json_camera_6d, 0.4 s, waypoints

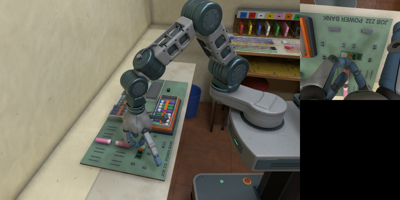R -41 161 862, 3 81 59, -83 35 -44, 0, tips 0 -8 157, 126 0 136, 0 9 157, -20 0 125. Base. Camera 686, -3 -81 -59
{"arm": {"position": [-0.041, 0.161, 0.862], "rotation": [0.559, 0.472, -0.682, -0.829, 0.349, -0.437], "gripper": 0.000, "thumb": [0.000, -0.008, 0.157], "index": [0.126, 0.000, 0.136], "middle": [0.000, 0.009, 0.157], "ring": [-0.020, 0.000, 0.125]}, "base": [0.000, 0.000, 0.000]}

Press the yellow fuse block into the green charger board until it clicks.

{"arm": {"position": [-0.040, 0.164, 0.863], "rotation": [0.922, 0.200, -0.331, -0.385, 0.552, -0.740], "gripper": 0.000, "thumb": [0.000, -0.008, 0.156], "index": [0.126, 0.000, 0.136], "middle": [0.000, 0.007, 0.156], "ring": [-0.020, 0.000, 0.125]}, "base": [0.000, 0.000, 0.000]}
